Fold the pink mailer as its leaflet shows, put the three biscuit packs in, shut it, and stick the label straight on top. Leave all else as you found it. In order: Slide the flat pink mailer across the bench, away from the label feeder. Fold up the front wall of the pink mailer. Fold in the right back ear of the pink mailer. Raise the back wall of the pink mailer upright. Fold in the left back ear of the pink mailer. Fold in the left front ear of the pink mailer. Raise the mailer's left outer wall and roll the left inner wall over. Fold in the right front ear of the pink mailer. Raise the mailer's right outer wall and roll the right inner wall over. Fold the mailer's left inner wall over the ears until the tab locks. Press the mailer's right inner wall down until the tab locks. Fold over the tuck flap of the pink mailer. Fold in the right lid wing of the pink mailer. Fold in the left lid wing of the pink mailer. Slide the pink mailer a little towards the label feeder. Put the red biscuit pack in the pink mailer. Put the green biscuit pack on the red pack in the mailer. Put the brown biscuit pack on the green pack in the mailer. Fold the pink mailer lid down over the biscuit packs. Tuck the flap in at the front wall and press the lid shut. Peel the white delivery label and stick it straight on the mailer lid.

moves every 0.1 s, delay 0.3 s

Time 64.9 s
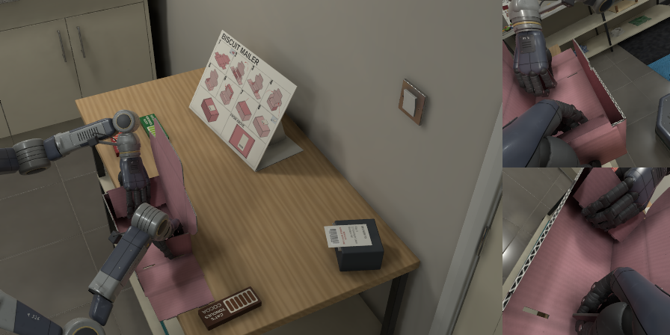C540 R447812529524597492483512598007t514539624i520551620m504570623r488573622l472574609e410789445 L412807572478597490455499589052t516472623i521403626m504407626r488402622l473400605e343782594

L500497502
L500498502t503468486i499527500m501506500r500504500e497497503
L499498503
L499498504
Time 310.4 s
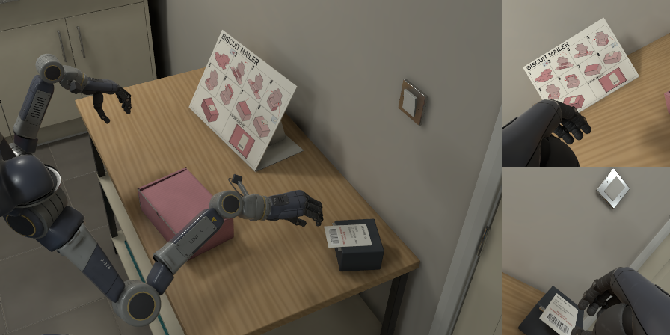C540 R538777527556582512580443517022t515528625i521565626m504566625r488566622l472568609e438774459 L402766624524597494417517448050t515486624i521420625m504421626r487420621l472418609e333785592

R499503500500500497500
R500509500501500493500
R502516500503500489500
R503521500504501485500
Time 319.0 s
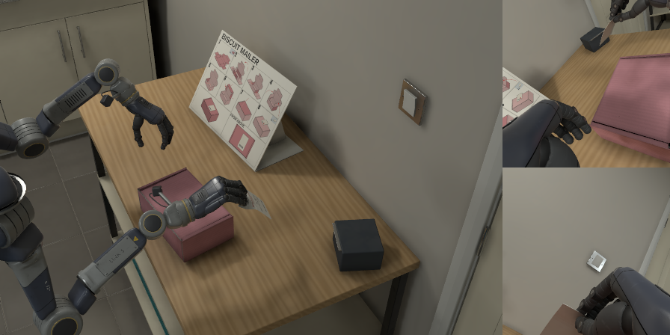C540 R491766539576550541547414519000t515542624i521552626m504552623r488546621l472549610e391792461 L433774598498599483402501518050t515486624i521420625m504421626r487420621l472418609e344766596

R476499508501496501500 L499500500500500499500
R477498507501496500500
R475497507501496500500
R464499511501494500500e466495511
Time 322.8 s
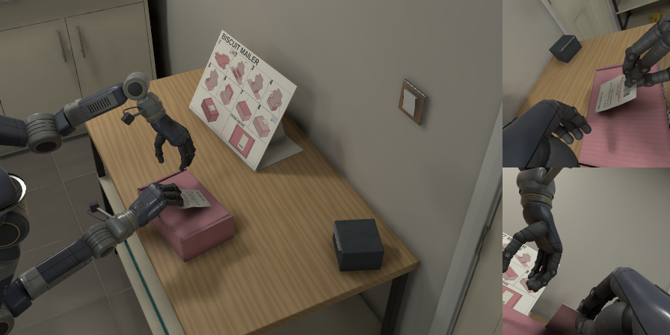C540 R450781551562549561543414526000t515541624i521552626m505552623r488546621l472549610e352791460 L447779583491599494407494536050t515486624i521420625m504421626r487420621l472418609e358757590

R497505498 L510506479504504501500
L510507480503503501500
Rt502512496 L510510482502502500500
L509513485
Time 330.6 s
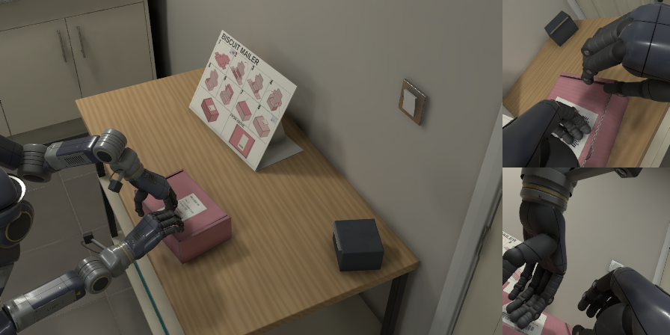C540 R451783527562549561543414526018t515530624i521564625m504563625r488564622l472565610e352782436 L436791545487599500401487499050t515486624i521421625m504421626r487420621l472418609e354772575

R506483489 L469472543497497492500e474510522
R506482489 L466477548497497492500
R506482489 L466479549497497492500
R507484489 L467480546497497492500
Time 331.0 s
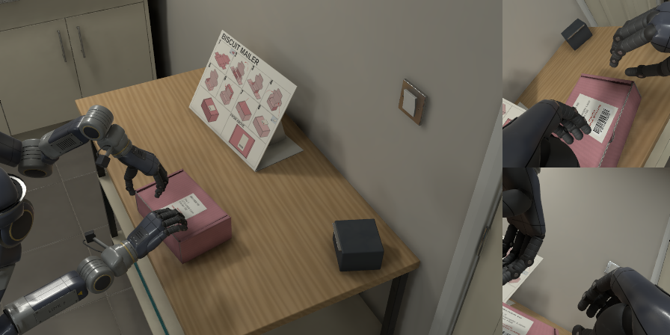C540 R454777523562549561543414526018t515530624i521564625m504563625r488564622l472565610e355781432 L430776555493600497400493497050t515486624i521421625m504421626r487420621l472418609e353771579

R505487491 L473484536498497493500
R503491494 L481490525499498496500
R501495497 L490495513499499498500
hold
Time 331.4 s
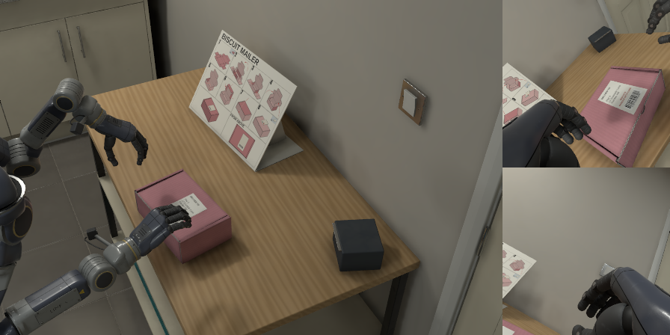C540 R457770518562550561543414526018t515530624i521564625m504563625r488564622l472565610e359778427 L416767575507600493401506492050t515486624i521421625m504421626r487420621l472418609e339777586

hold
hold
hold
hold
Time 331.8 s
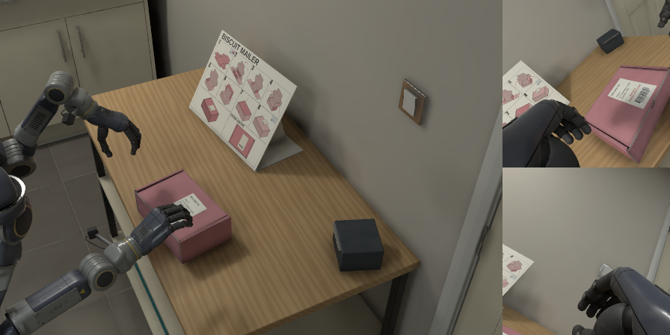C540 R458768517562550561543414526018t515530624i521564625m504563625r488564622l472565610e360778426 L413765580510599492401509490050t515486624i521421625m504421626r487420621l472418609e335778587

hold
R498500499
hold
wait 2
R499497494t500492500i500508500m500509500r500508500l500509500 L508503495501500502500
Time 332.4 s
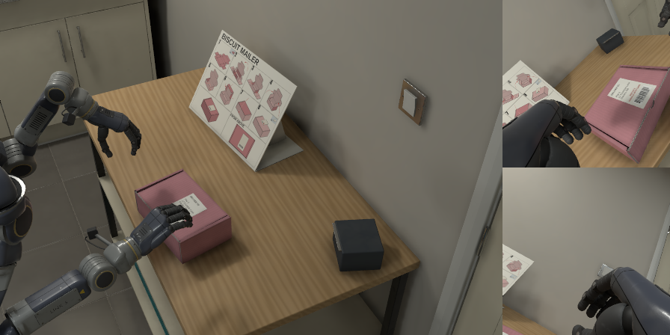C540 R458768517562549561543414526018t515530624i521564625m504563625r488564622l472565610e360778426 L413765580510599492401509490050t515486624i521421625m504421626r487420621l472418609e335778588

R499495489t500483500i500516500m500515500r500514500l500516500 L519507490501499503500
R500493484t500481500i500519500m500519500r500519500l500516500 L528509485501498504500
R501492481r500512500l501510500 L533512481501497505500
R500491480r500507500l501506499 L535513480501497505500
R499491480 L535513480502498505500
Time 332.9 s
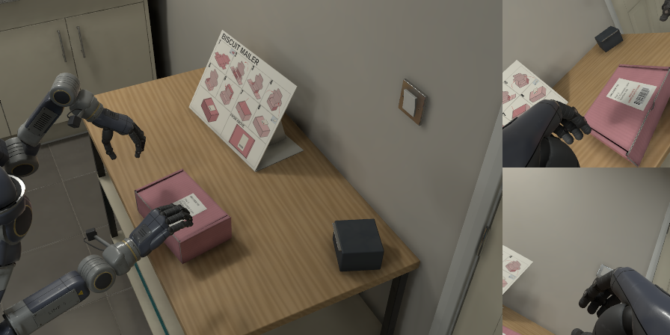C540 R458767515562549561543414526034t515523625i521572626m504571625r488572622l472575610e360776423 L417767578507599493401507490050t515486624i521421625m504421626r487420621l472418609e338777587

R499491480 L535512480502498505500
R500491481 L535512481501497505500
R500493485 L535513481501497505500
R499495490 L535514481501498504500
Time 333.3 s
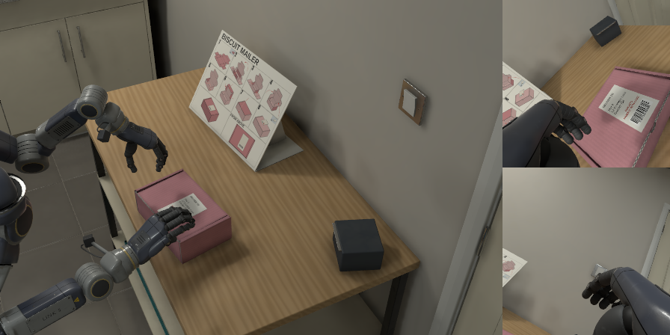C540 R458764506562550561543414526059t515510625i521584626m504584625r488584622l473586609e359767415 L432773570499600495401498486050t515486624i521421625m504421626r487420621l472418609e349771584

R498497495 L532518483501498504500
L526522485501498503500
L516521491501498501500
L505519497501499500500e501501497
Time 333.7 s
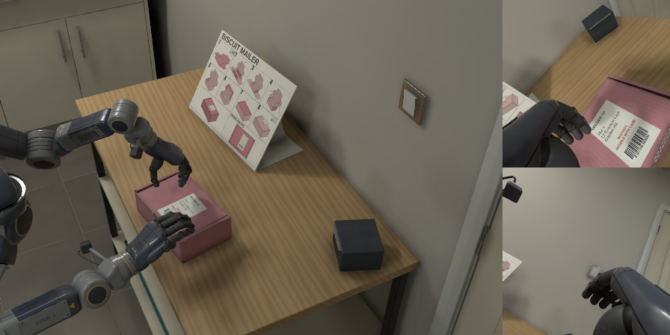C540 R459761499562549561543414526059t515510625i521584626m504584625r488585622l473586609e358760410 L448779561490599496402489483050t515486624i521421625m504421626r487420621l472418609e361762578

L500515500e498504501
L498512501e497504501
R499499500 L498510500
L498510499m500499500
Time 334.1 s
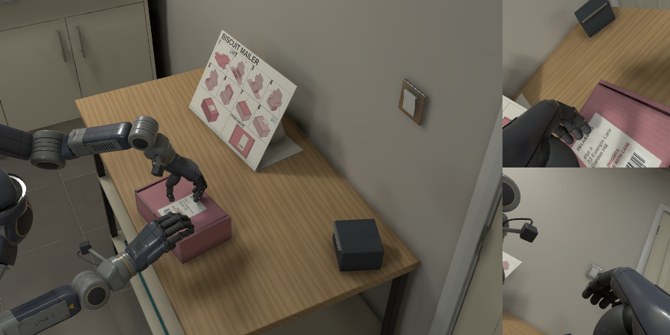C540 R459761499562549561543414526059t515510625i521584626m504584625r488585622l473586609e358759410 L456788557486599498403486480050t515486624i521421625m504421626r487420621l472418609e366759573

L498510500
Li501498500
Li501497501
Li501496501m501496501
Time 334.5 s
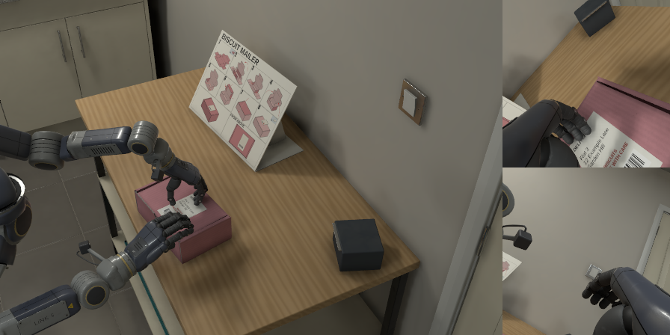C540 R458761499562549561543414526059t515510625i521584626m504584625r488585622l473586609e358759410 L457790557488599498403488480048t515486624i520422625m504422625r487420621l472418609e365760573

L497509500i501495501
Li501494501
Lm500495501
Li501493501
hold
R501500501 Li501492501m499495501
hold
Li501491502m499495502
R500500500 Li501491501
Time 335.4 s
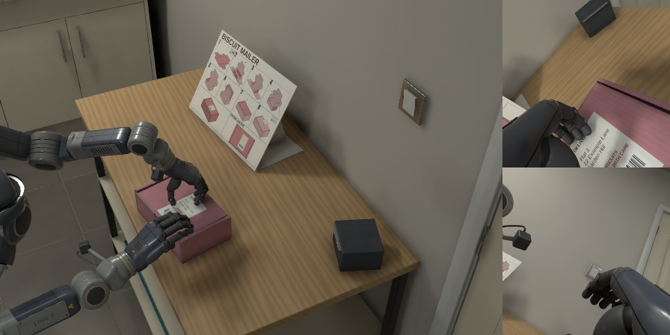C540 R458761499562549561543414526059t515510625i521584626m504584625r488585622l473586609e358759410 L457791557489599498403489480048t515486624i521423625m504422625r487420621l472418609e365760573

Li501490501
L498507500
L497501500i502489500m500496501
L496490500
L495476501
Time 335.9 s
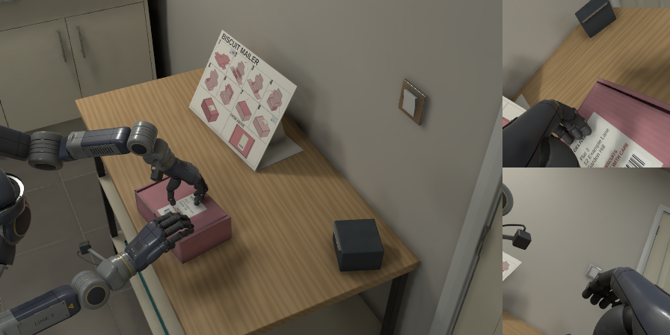C540 R459761499562549561543414526059t515510625i521584626m504584625r488585622l473586609e359760410 L457790557489599498403489480049t515486624i521423626m504420625r487420621l472418609e365760573

L485467506499501499500i499504500m500502500
L466468515499502496500i499507500m500503499
L452474522498502494500i499507500m500503499
L448479524498502494500
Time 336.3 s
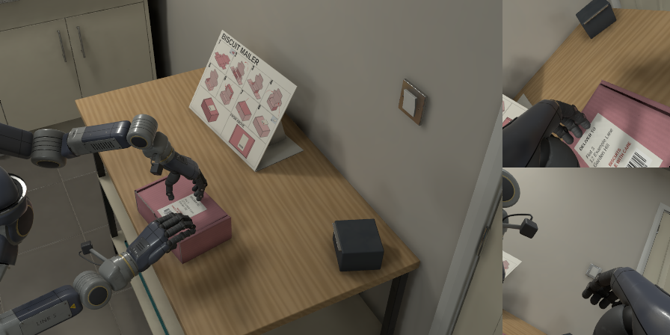C540 R459761499562550561543414526059t515510625i521584626m504584625r488585622l473586609e359760410 L455784557487599498403487480056t515486624i523413626m504417626r487420621l472418609e366758574

L447482525498503494500m500501500
L447483524498503494500
L447482524499503494500e466519513
L447482524499503494500e467516511
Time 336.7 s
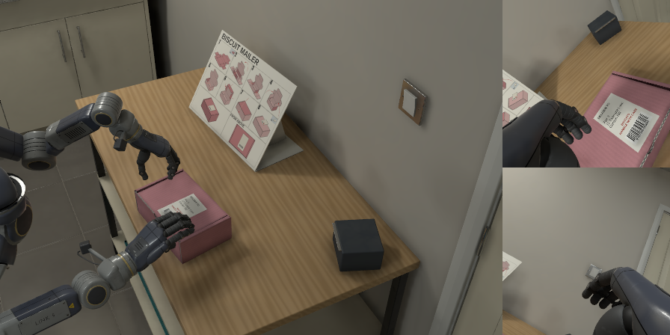C540 R459761499562549561543414526059t515510625i521584626m504584625r488585622l473586609e358760410 L436773567497600496401496484051t515486624i521420626m504420625r487420621l472418609e355767582

L453485521498502495500e472513507
L464488516499502496500
L478493510
L491497504
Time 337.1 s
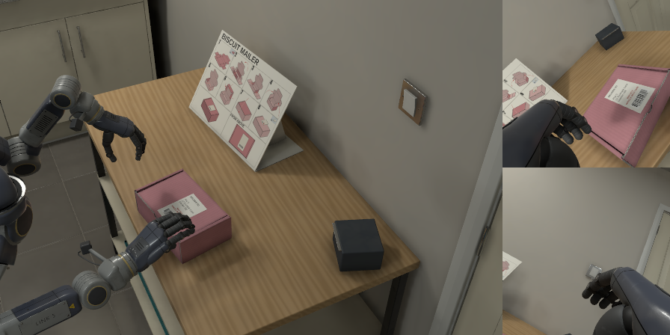C540 R459761499562549561543414526059t515510625i521584626m504584625r488585622l473586609e359760410 L414765577507600493401506487050t515486624i521420626m504421625r487420621l472418609e339776587

hold
L499500500
hold
hold
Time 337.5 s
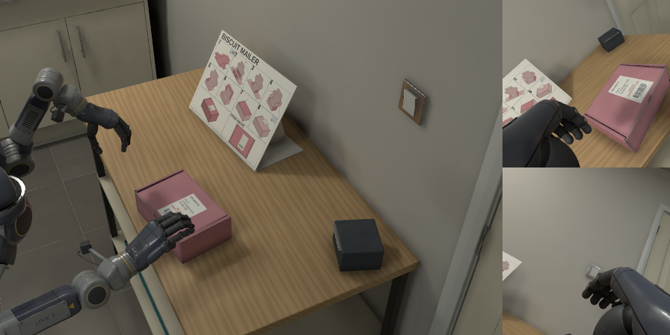C540 R459761499562549561543414526059t515510625i521584626m504584625r488585622l473586609e359760410 L406763580510599493401509489050t515486624i521420626m504421625r487420621l472418609e334778588

hold
hold
hold
hold
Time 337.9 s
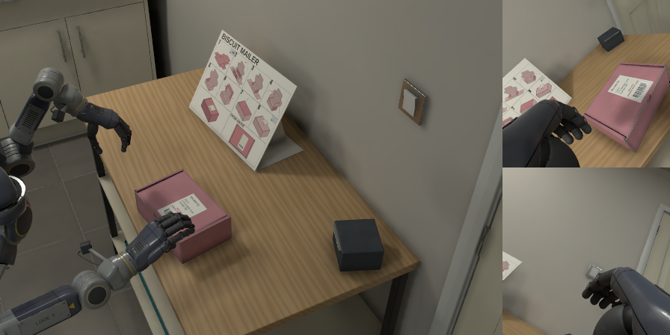C540 R459761499562549561543414526059t515510625i521584626m504584625r488585622l473586609e359760410 L406763580509599493401509489050t515486624i521420626m504421625r487420621l472418609e334778589

hold
hold
hold
hold
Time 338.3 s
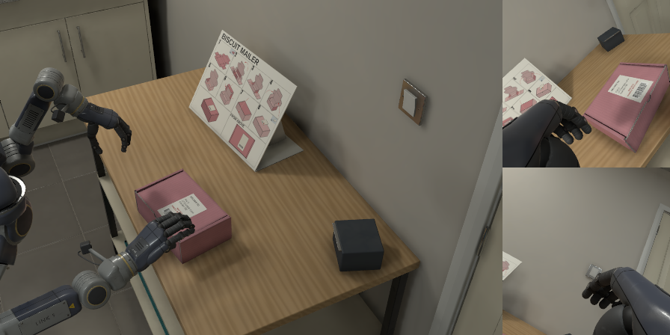C540 R459761499562549561543414526059t515510625i521584626m504584625r488585622l473586609e359760410 L406763580509599493401508489050t515486624i521420626m504421625r487420621l472418609e334778589

done
